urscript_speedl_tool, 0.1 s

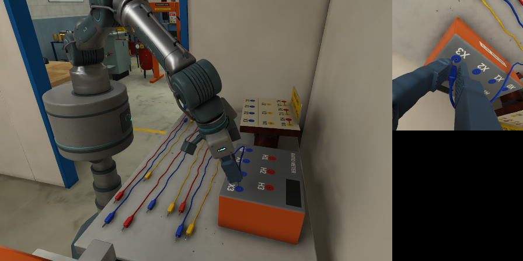R 85 371 488, 35 93 10, -8 -7 99, 11. Base. Camera 532, -1 46 89, 100 2 0

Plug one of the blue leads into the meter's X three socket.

speedl(in_tool([0.006, 0.018, 0.037, 0.00, 0.00, 0.00]), a=5)
rq_move(255)
set_base([0.000, 0.000, 0.00])
